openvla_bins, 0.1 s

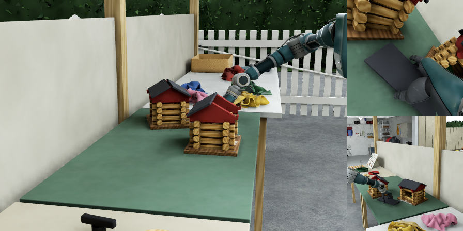R 223 41 2013, 0 97 23, -91 10 -40, 94, tips 19 21 127, 25 133 108, -3 126 121, -10 40 66, -21 39 60. Base. Camera 524, -1 -97 -23

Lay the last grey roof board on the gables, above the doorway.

128 122 126 128 128 128 210 128 128 128 128 128 128 128 128 128 128 128 128 128 128 128 128 128 128
